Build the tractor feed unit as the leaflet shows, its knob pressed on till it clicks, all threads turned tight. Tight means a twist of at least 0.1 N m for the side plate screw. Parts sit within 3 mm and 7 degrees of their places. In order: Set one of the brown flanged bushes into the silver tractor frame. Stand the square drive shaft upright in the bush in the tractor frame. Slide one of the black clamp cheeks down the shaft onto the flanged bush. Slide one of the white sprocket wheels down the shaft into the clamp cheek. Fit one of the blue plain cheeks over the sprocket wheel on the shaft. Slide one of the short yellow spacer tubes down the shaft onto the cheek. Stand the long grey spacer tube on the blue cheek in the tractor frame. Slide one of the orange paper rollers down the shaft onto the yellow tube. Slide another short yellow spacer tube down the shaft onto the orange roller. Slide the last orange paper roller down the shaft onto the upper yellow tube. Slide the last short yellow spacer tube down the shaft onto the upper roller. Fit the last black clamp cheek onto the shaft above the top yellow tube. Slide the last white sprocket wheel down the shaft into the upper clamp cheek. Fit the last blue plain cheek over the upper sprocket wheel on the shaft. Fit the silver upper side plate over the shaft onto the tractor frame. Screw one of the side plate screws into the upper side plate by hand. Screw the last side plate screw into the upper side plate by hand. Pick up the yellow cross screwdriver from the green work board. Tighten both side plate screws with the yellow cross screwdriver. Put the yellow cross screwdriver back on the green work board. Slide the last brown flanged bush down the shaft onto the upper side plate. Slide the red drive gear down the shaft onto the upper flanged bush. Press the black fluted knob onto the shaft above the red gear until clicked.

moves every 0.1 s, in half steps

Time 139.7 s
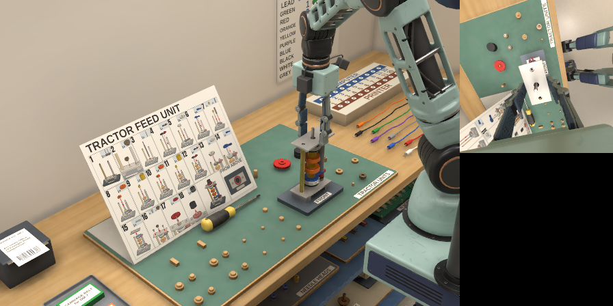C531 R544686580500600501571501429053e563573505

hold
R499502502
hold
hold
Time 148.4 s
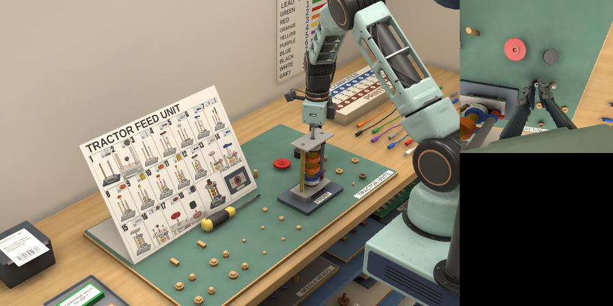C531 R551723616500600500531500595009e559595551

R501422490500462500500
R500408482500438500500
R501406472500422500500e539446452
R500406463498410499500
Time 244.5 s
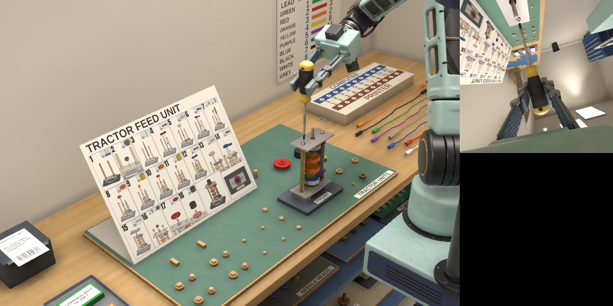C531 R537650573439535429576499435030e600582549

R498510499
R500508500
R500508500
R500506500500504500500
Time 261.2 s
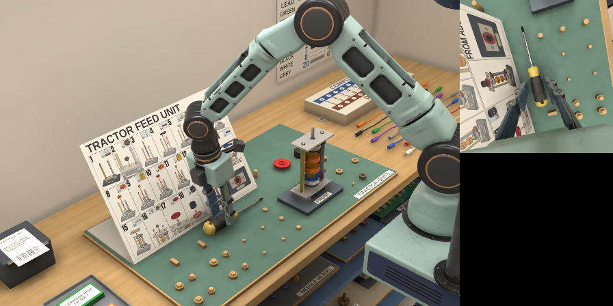C531 R485722551512598513571501429042e538595526

R546452468499500502492
R575454467
R600456475496500502500
R610464491496500502500
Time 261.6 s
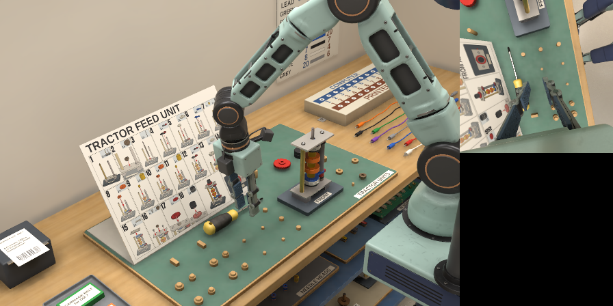C531 R503712545510599511571501429034e552582521

R615472504496500502500
R620480516496500502500
R615488525496500502500
R615494532496500502500
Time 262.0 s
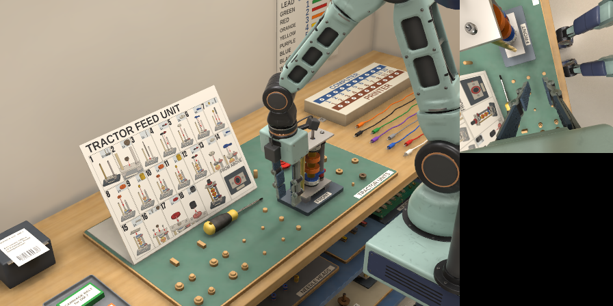C531 R529709549507599509571501430034e571572517

R615498538496500502500
R610502544496500502500
R609506551495500503500
R605508556495500503500
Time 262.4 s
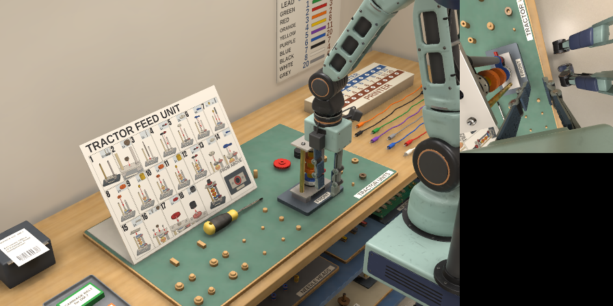C531 R553709559504600505571501429034e583569516

R601510560496500502500
R599516566496500502500e527506542
R589518571e527512555
R583522581499500502500e524518565
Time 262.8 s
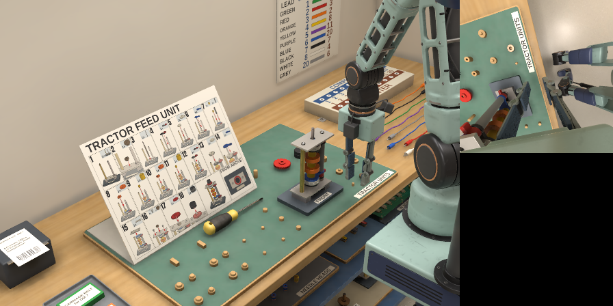C531 R574713574502600502571500429034e589570524

R572528588497500503500
R550534593
R526534593499500502500
R499530578
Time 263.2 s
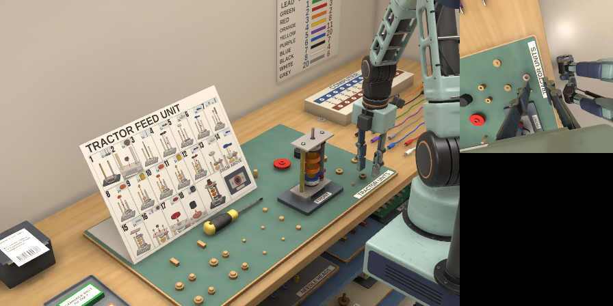C531 R584720594500600500570500429034e593577542

R483522554
R484510528
hold
hold
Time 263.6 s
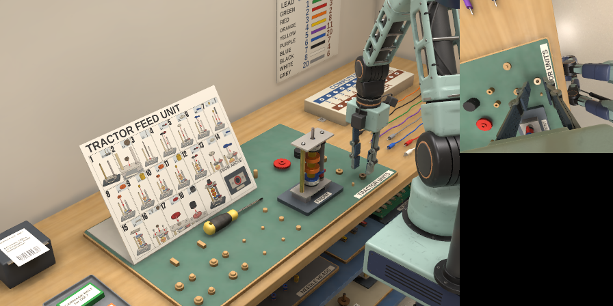C531 R581722599500600500571500429034e592581548

R498500499500500500500
hold
hold
R501514498
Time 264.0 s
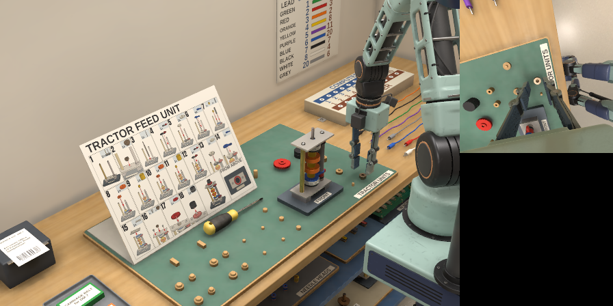C531 R581722599500600500571500429034e592581548

R504528498
R504528498
R501518498
hold
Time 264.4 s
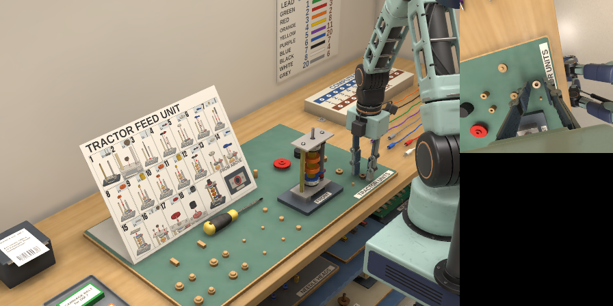C531 R582727598500600500571500429034e591584551

R500504500
hold
R500500500500500500466
hold
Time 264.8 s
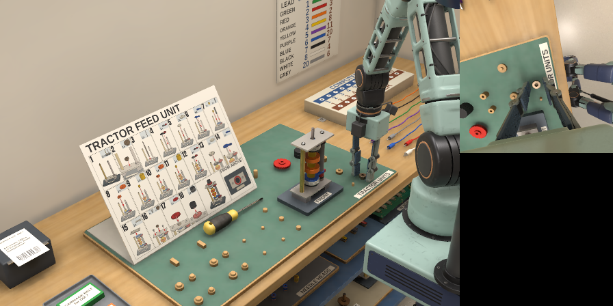C531 R582728598500600500571500429030e591584552

hold
hold
hold
hold
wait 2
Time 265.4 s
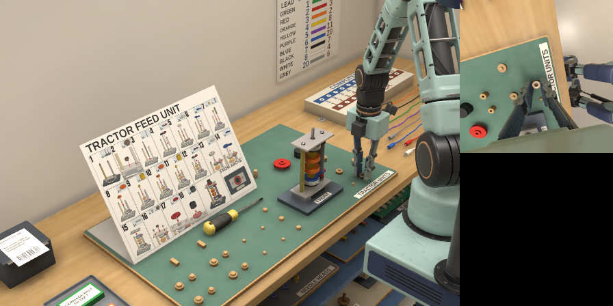C531 R582728598500600500571500429019e591584552

R499474502
R499444502
R494414498
R488398492
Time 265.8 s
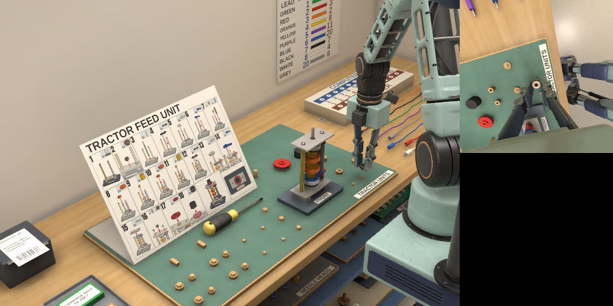C531 R581717598500600500571500429019e592579544

R472394484500500500500
R454402477
R439408469
R431418464
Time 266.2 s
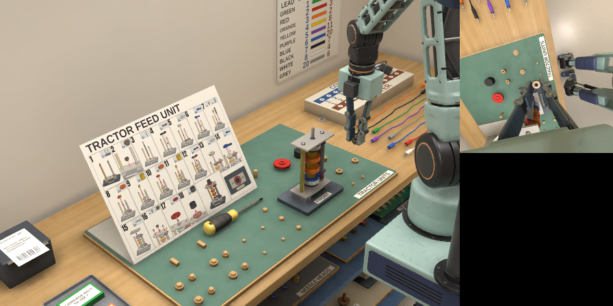C531 R572695594500600501570501429019e591570527

R423424463500498500500
R419428460
R417438458
R417448458
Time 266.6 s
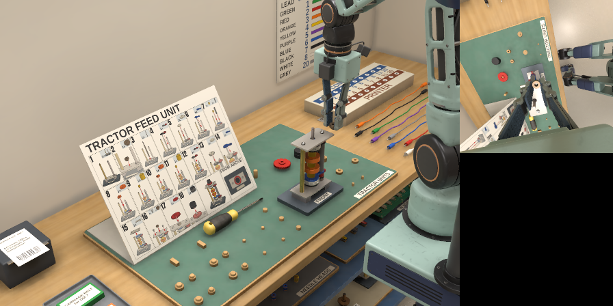C531 R555679585500600502571501430019e590567515

R434468467
R451484477
R474494488
hold
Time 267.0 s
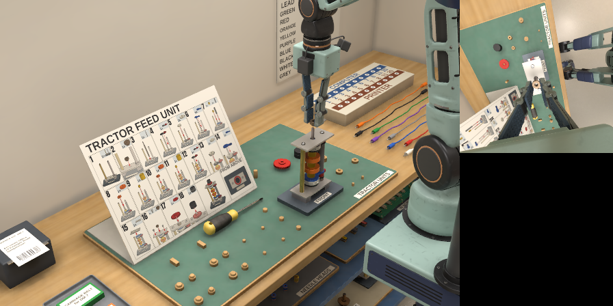C531 R544674580500600501571501430019e589567513

hold
hold
hold
hold
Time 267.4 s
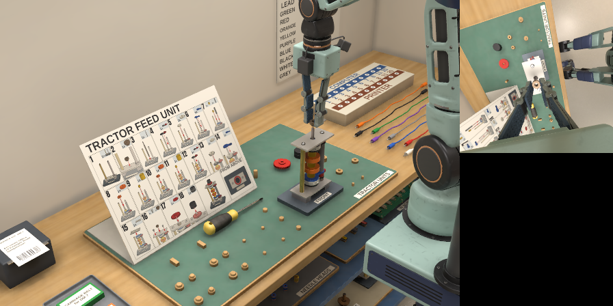C531 R544674579500600501571501430019e589567513

R500508503
R497518503
R499530502
R500536500
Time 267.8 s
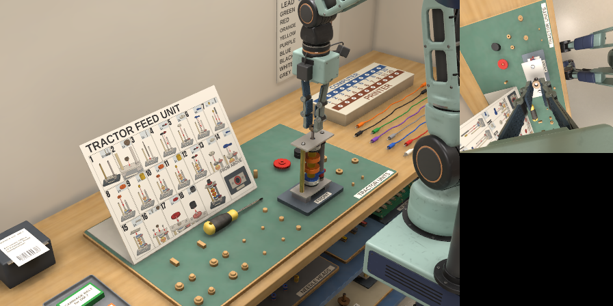C531 R544679580500600501571501430019e588567515

R500532500
R500524500
R500514500
R500508500
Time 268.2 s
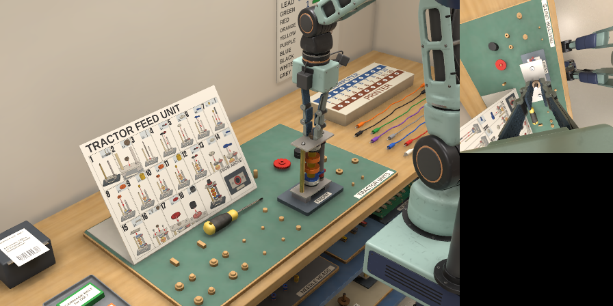C531 R544683580500600501571501430019e587568517

hold
hold
R500500500
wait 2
R500504500
R500506500
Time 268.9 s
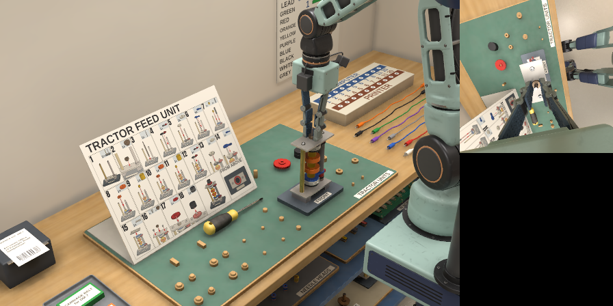C531 R544684580500600501571501430019e587568518

hold
hold
R500500500500500500510
R500500500500500500506
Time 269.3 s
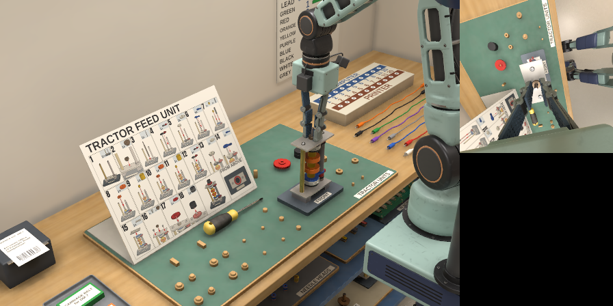C531 R544685580500600501571501430023e587568518

hold
hold
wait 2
R500474500
R499448502500500500536
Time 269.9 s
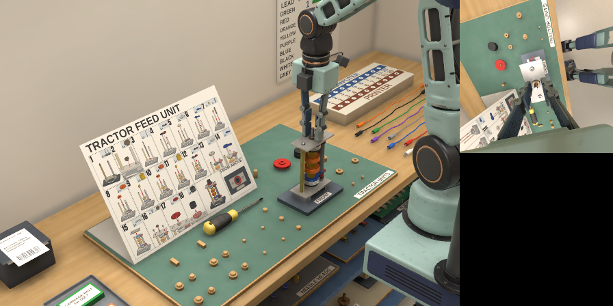C531 R543682580500600501571501430025e587568517

R497444510
R489456525
R479480553e491514545
R468506578
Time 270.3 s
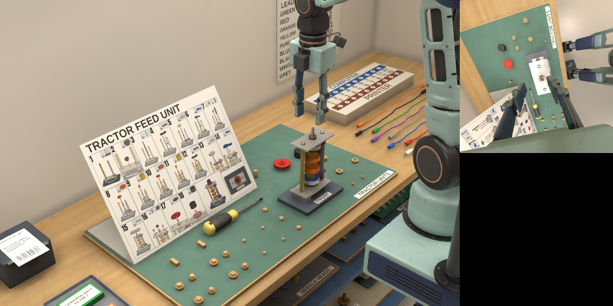C531 R541673586500600501571501430060e587569519

R465536591
R463556587
R465574581500502500500
R470586572
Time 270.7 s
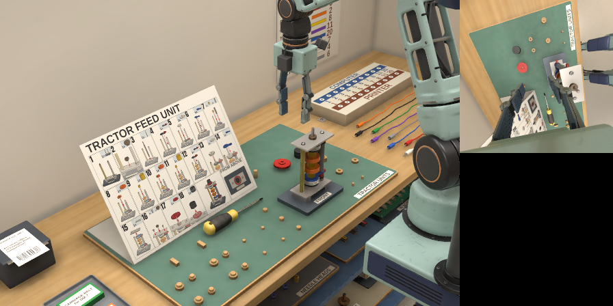C531 R533684605500600500571499429061e579578539

R475598560502500501500
R480606548
R484606534
R490604523
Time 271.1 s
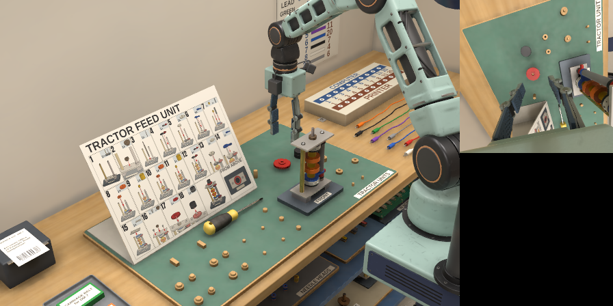C531 R529706616500600499571499429061e572591554

R494588513
R496564505
R500532500
hold
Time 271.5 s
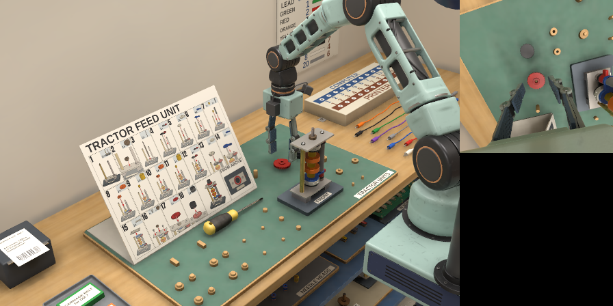C531 R528720617500600500571500429061e568598559

hold
R500498500
R500502500
R497516500
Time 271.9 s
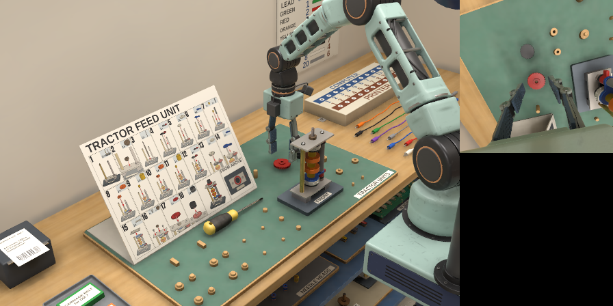C531 R528720617500600500571500429061e568598559

R496530499
R497530500e500516516
R500520500e504510511
R500510500
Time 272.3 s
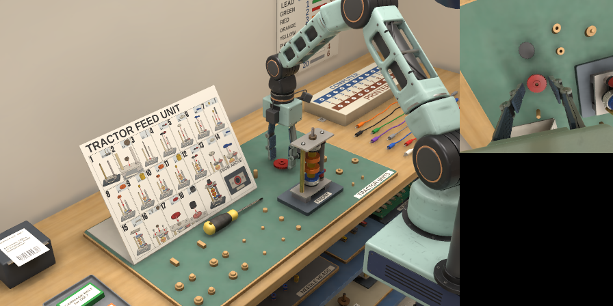C531 R528726617500600500571500429061e568601562

hold
hold
R500498500500500500460
R500498500500500500460
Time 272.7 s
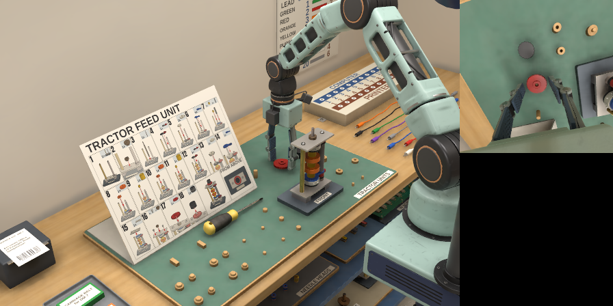C531 R528726617500600500571500429061e568601562

R500500500500500500460
R500500500500500500460
R500500500500500500460
R500500500500500500490
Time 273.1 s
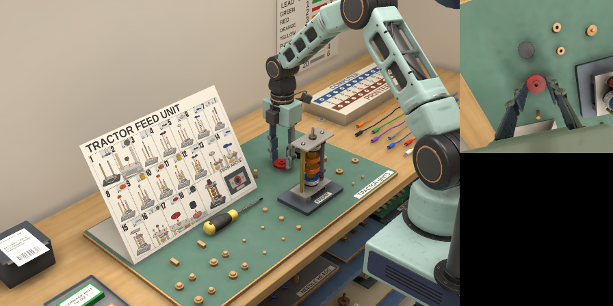C531 R528726617500600500571500429046e567601562

R500500500500500500490
R500500500500500500490
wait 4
R500472500
R501440498
R505408491
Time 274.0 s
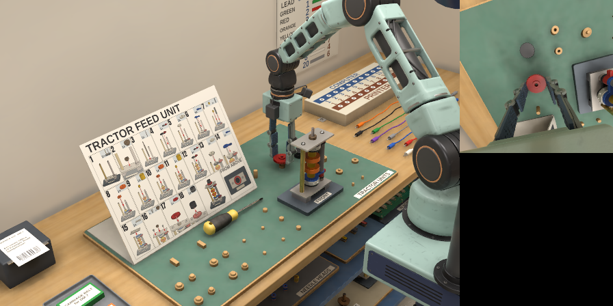C531 R528720617500600500571500429046e569598559

R507390482
R512382471
R517386459
R523396446500500500500
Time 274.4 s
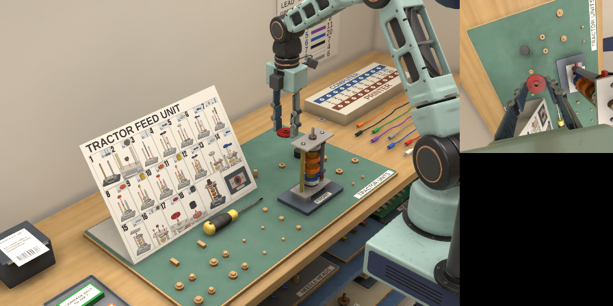C531 R530695611500600501571501429046e575584547

R529402435
R534412424
R537426413
R540448408
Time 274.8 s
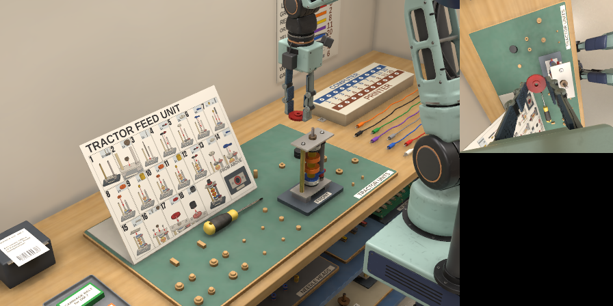C531 R537676595499600502571502429046e584572527

R537470411
R526498436
R516518463
R506520484
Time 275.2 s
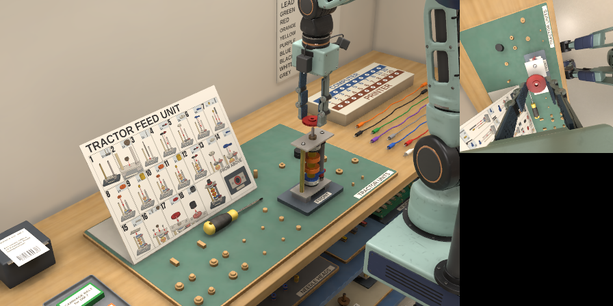C531 R543674581499600501571501429046e589567514

hold
hold
hold
R502506501
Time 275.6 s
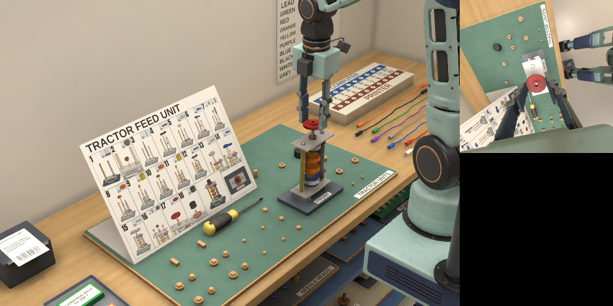C531 R543675580500600501571501429046e589567514

R502512501
R500514500
R499510502
R500506500
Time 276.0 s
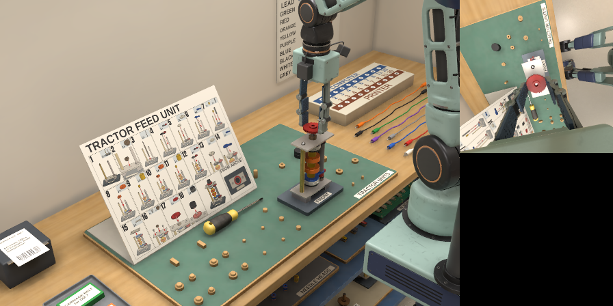C531 R544678580500600501571501429046e588567515

R500502500
hold
hold
R500510500
R500522500
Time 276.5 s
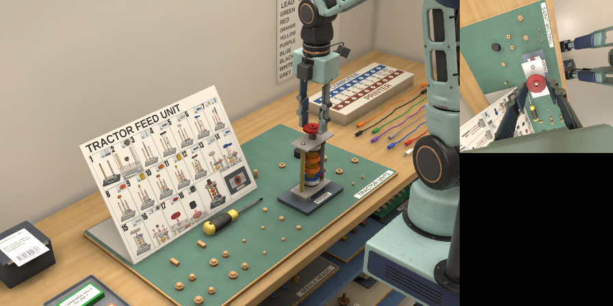C531 R544678580500600501571501429046e588568516

R500522500
R500516500
hold
hold
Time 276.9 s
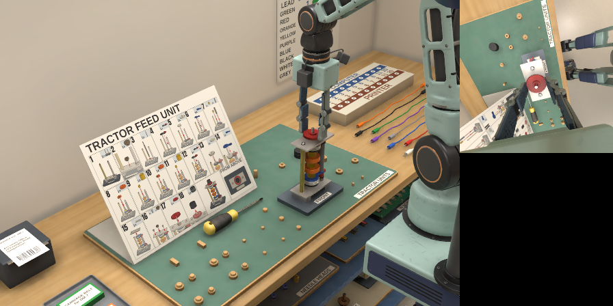C531 R544682580500600501571501429046e587568517

hold
R500500500500498500513
hold
hold
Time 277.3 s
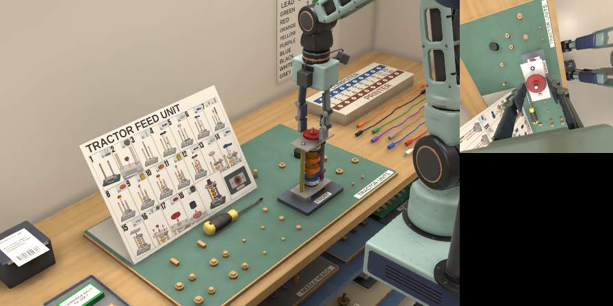C531 R544682580500600501571501430058e587568517

hold
hold
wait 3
R501488514
R504480532
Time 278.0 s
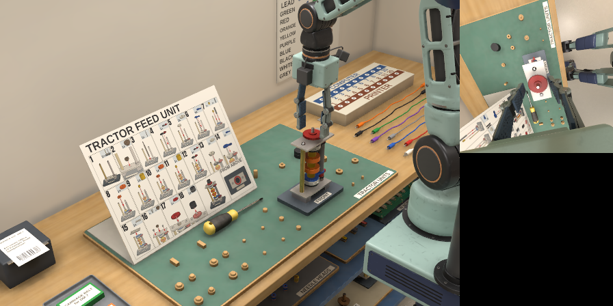C531 R544680582500600501571501430059e587568518

R506490561
R508506589500502500489e490522567
R507524606e487532586
R504540606500500500500e483542591
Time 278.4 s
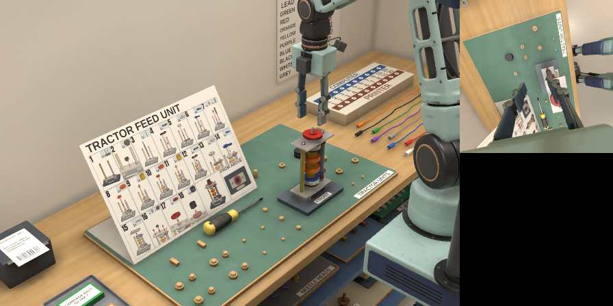C531 R545683601500600500571500429048e585573531

R499556599
R497568592
R495578583
R492588574
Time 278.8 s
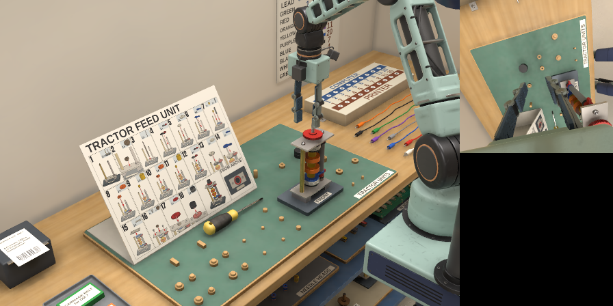C531 R545698621500600500571500429048e580585550

R488596563502500501500
R487594549
R489578535
R489556522
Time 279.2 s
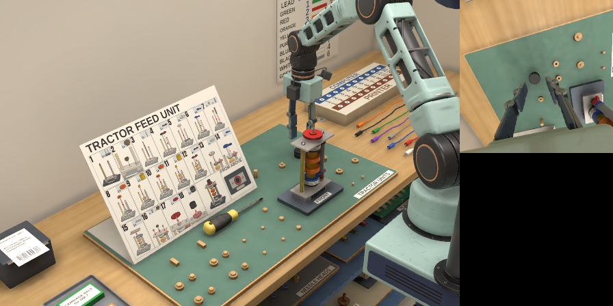C531 R542717631500600499571499429048e576599564

R494528510
hold
hold
hold
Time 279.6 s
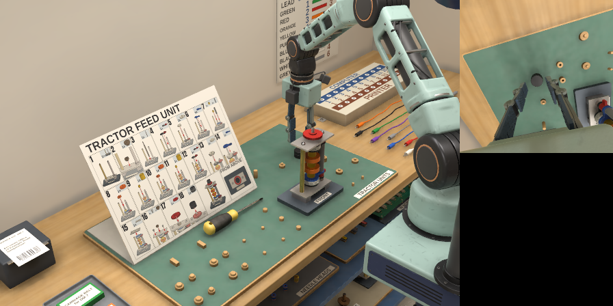C531 R542719632500600500571500430048e575602565

R498522499
R498542499
R500542500e500520516
R501530498e502516513
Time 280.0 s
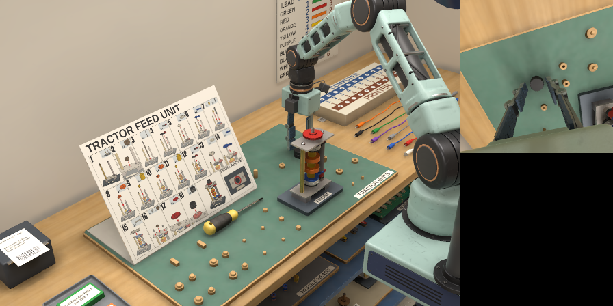C531 R542726631500600500571500430048e574605567

R500514500
hold
R500500500
R501500498500500500460
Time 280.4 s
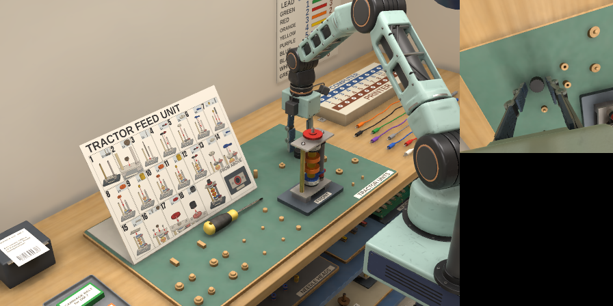C531 R542727631500600500571500430048e574606568

R500500500500500500460
R500500500500500500460
R500500500500500500463
hold
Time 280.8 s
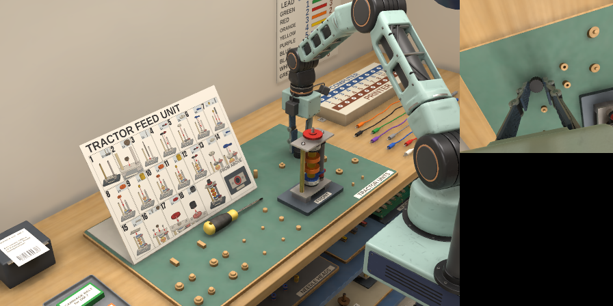C531 R542727631500600500571500430033e574606568

hold
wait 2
R500474500
R498446499
R500418487
